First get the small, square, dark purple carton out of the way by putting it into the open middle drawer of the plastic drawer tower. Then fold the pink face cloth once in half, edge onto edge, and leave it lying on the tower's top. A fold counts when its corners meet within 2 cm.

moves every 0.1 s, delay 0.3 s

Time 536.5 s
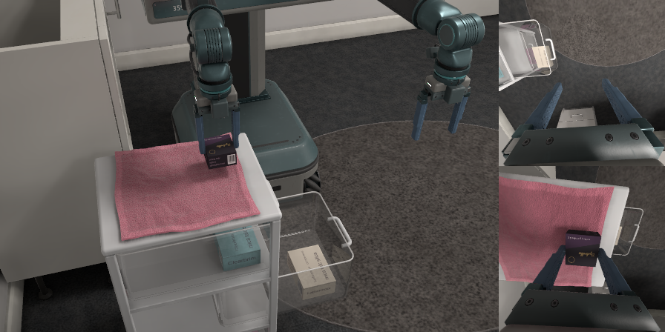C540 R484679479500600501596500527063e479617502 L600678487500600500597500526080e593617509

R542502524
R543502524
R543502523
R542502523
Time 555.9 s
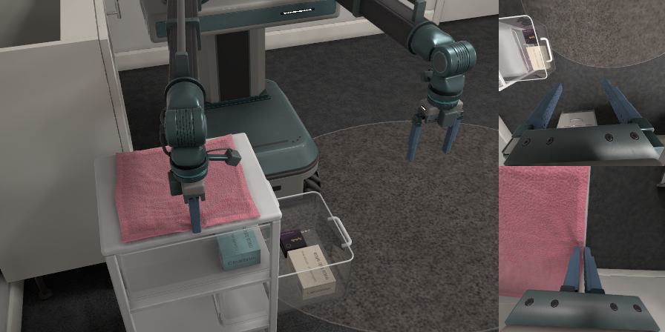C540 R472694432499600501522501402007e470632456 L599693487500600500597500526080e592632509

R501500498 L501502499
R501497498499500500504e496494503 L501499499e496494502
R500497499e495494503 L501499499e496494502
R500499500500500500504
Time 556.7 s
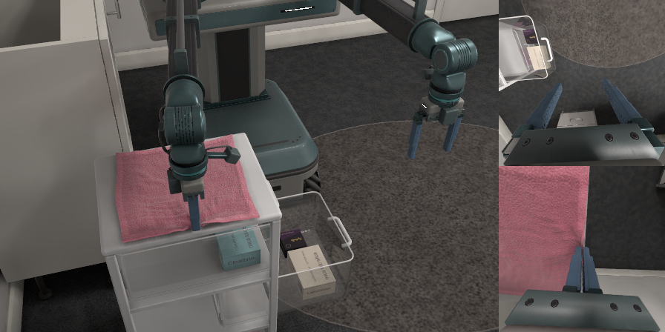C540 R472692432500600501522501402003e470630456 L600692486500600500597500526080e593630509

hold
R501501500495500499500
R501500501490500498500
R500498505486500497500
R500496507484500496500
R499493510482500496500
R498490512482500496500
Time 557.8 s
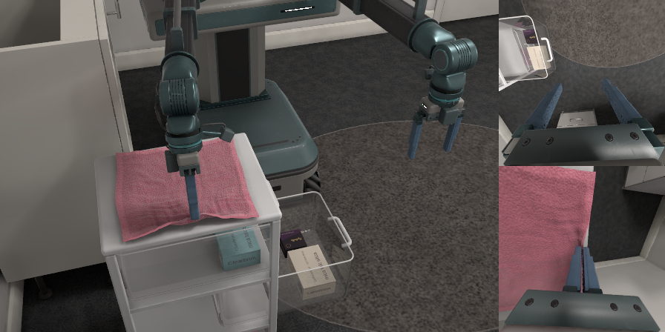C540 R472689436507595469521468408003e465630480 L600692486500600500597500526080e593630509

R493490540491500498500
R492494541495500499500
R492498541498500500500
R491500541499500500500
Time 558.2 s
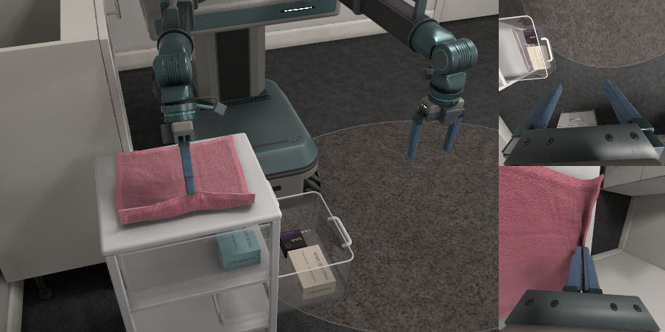C540 R469683448512585448519447418003e460630505 L600692487500600500597500526080e593630509

R491501542
R492501543
R492502543501500500500
R492503543
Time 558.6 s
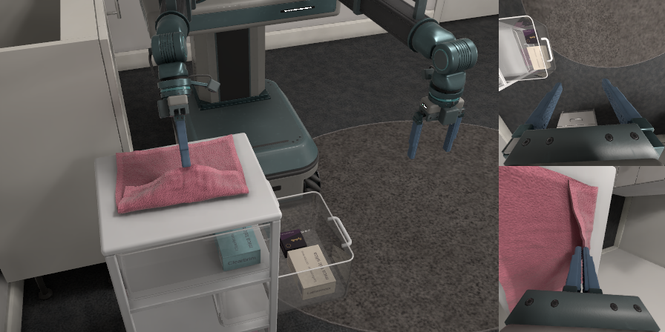C540 R464681469513581443518442421003e455630531 L600692486500600500597500526080e593630509

R492505542504501501500
R492509541507500502500
R493513535511500503500
R495517527515500503500
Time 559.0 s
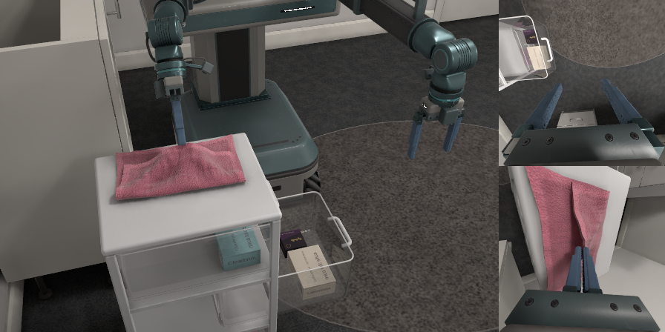C540 R461681485513582444518442420003e452630545 L600692486500600500597500526080e593630509

R498517515517500504500
R500515505518500504500
R501512501515500503500
R501507500511500502500
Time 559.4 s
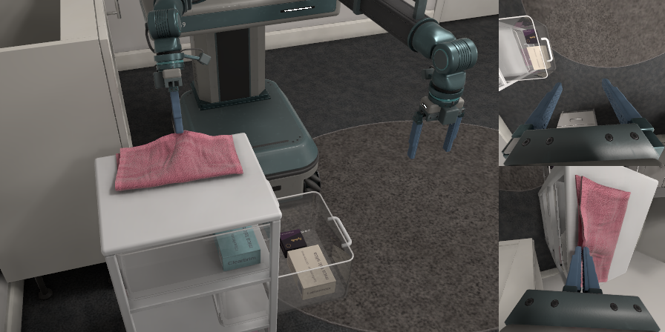C540 R457687502509591459520458411003e452630551 L600692486500600500597500526080e593630509

R500504500506500502500
hold
hold
hold
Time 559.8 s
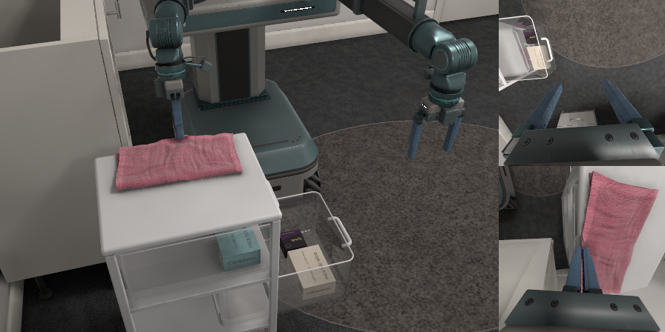C540 R457691503506597477521476405003e453630542 L600692486500600500597500526080e593630509

hold
R501501499500500500527
hold
hold
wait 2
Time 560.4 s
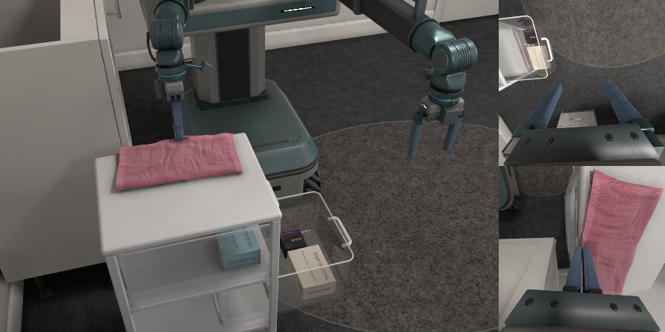C540 R457691503505597478521478405003e454630541 L600692486500600500597500526080e593630509

hold
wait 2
R501499500 L501502500
R501493500e497492501 L501496500e495492502
R501485500e497484501 L501488500e495484502
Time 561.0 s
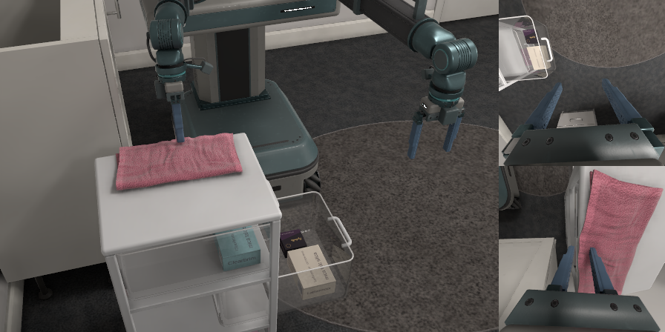C540 R457691503505598478521478405030e454630541 L600692486500600500597500526080e593630509

R501477500e496479502 L500481500e495479501
R501473499e496478504 L500476499e495478501
R501472499e496478503 L501476499e496478501
R501473499e496478502 L501476499e496478501
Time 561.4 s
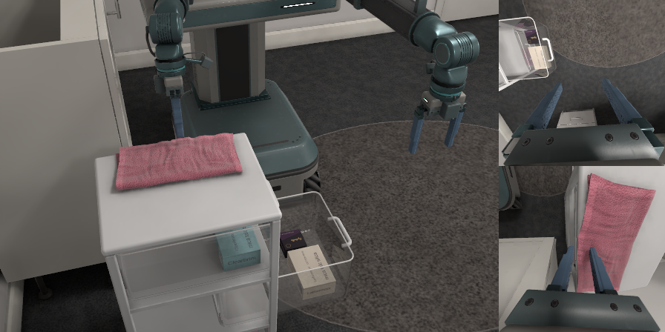C540 R457686503505597478521478405030e454627541 L600687487500600500597500526080e593627509

R501473500e496478501 L501476500e496478502
R501474500e496478501 L501477500e496478502
R501478500e497478499 L501481500e496478502
R501486499e497484498 L501489499e496484502
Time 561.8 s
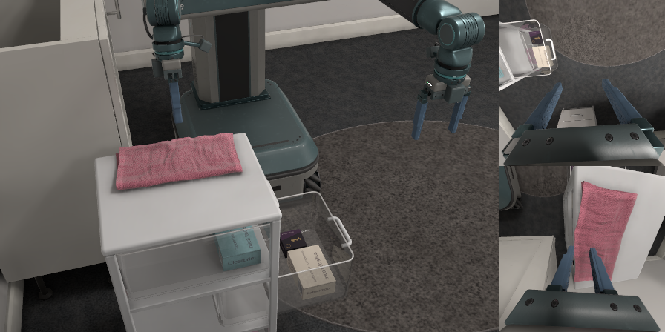C540 R457676503505597477521477405030e454617542 L599677487500600500597500526080e593617509

hold
L501505499
hold
hold
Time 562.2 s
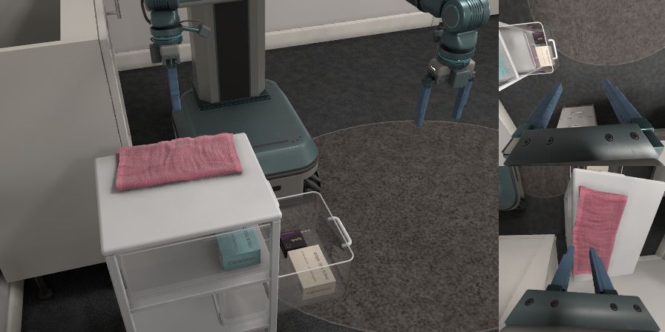C540 R457668503505598478521478405030e454608541 L600669486500600500597500526080e593608509

hold
hold
hold
hold
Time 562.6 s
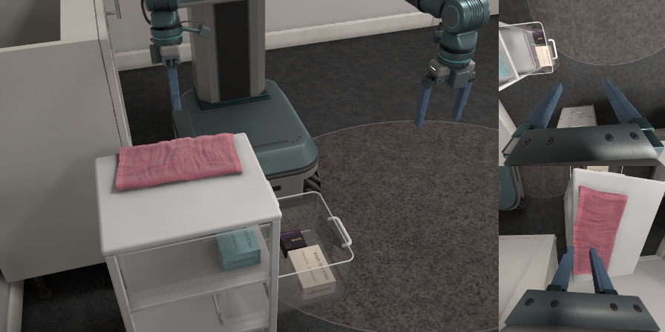C540 R457669503505598478521478405030e454608541 L600669487500600500597500526080e593608509

hold
hold
hold
hold
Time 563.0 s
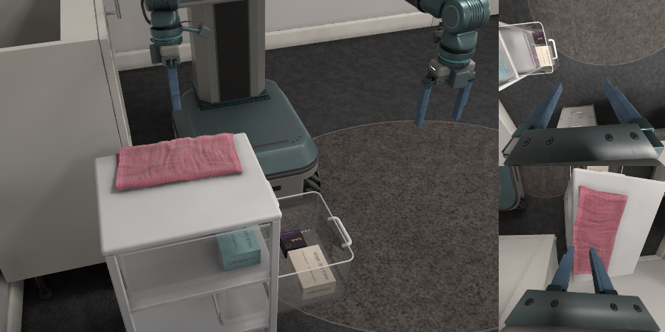C540 R457669503505597478521478405030e454608541 L600669487500600500597500526080e593608509

done
